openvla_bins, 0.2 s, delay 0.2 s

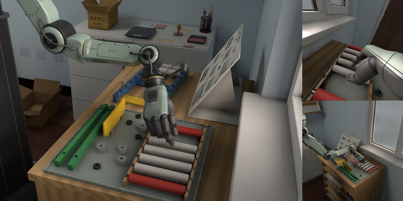R 67 112 1039, 37 86 35, -29 46 -84, 15, tips 20 32 148, 20 81 150, 8 52 89, -13 48 79. Base. Camera 668, 4 -87 -49

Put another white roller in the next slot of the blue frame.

128 135 132 128 128 128 35 128 128 128 128 128 128 128 128 128 128 128 128 128 128 128
